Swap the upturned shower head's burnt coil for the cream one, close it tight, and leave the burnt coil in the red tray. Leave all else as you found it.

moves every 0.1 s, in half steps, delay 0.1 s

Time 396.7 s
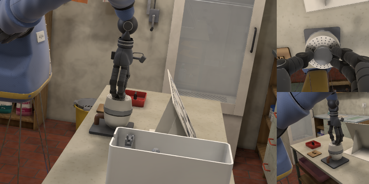C517 R497635682500600500475500403037t500469676i515528678m485529677e472509584

R496498501499552498500i500479493
R496498501499574498500e498504494
R497498503500588500500
R497498503500596500500e498508492
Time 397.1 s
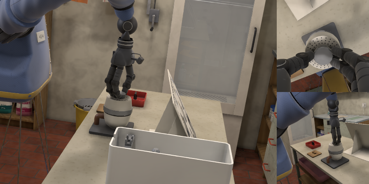C517 R497635682500600500436500423037t500469676i515528678m485529677e472509584

R497498503500596500500
R497498503500596500500e498506494
R497498503499596498500
R497498505499596498500e500506494
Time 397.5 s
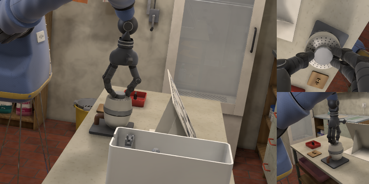C517 R497635681500600500401500485037t500469676i515528678m485529677e472509584

R497498505500596500500
R497498505500596500500e498508494
R497498505500594500500
R497498505499594498500e499506496
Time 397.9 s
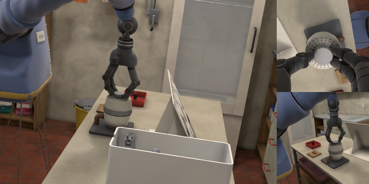C517 R497635681500600500416500554037t500469676i515528678m485529677e473510584

R498498507499596498500
R498498507500596500500e501506496
R500498506500594500500
R500498506499594498500e501506496
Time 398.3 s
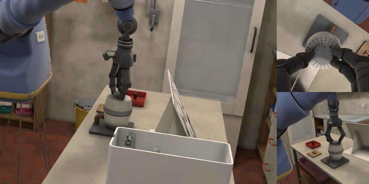C517 R496635681500600500472500596037t500469676i515528677m485528677e473511583

R500498506499596498500
R502498506500596500500e498506494
R502498506500596500500
R501498504499596498500e499506496
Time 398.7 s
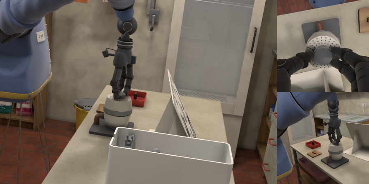C517 R496635681500600500542500591037t500469676i515528677m485528677e473511583

R501498504499588498500t500516495i500488497m500489497
R501498504500572500500t500501500i500499500m500499500
R501498504500550500500t500499500i500501500m500501500e498504494
R501496504500522500500t500498500i500503500m500503500
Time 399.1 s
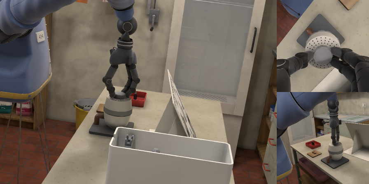C517 R496635682500600500586500551039t500466677i515528678m485529677e473512583

R499496504500506500500t500498500i500504500m500504500
R499496502t500496499i500507500m500506500
R499496502500488500500
R499496502500466500500t500497500m500504500
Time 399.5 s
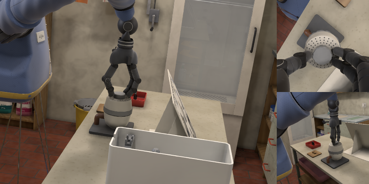C517 R497635682500600500588500547049t500462676i515534678m485534677e473512583

R497496503500444500500t500500501m500502501e497502497
R497498503500422500500
R499498502500408500500e497500497
R499498502500406500500i500501500
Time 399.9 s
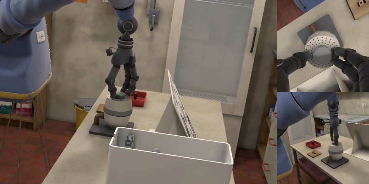C517 R497635682500600500557500582052t500462677i515536678m485537678e473511583

R497496503500406500500e496500495
R496498501500406500500
R499498502500404500500e496502495
R499498502500404500500
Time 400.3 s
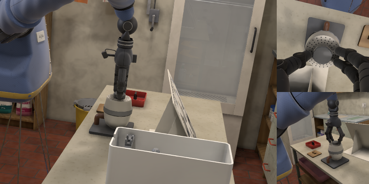C517 R496635682500600500488500599052t500462677i515537678m485537678e473511583

R499496502500404500500e497500497
R497498503500406500500
R499498502500406500500e497500497
R498498501500404500500
